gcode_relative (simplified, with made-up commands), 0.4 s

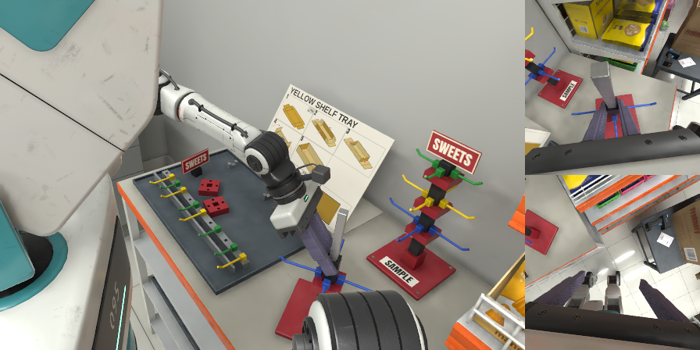R 334 -133 276, 0 0 -100, -17 -98 0, 128. L 484 238 178, 48 -32 -82, -54 -84 0, 25. Base. Camera 239 -263 763, 16 80 -58, 99 -17 4

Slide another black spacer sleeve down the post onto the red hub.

T2 G91 G1 X0.0 Y0.1 Z-3.6 A0.0 B0.0 C0.2 S45.9
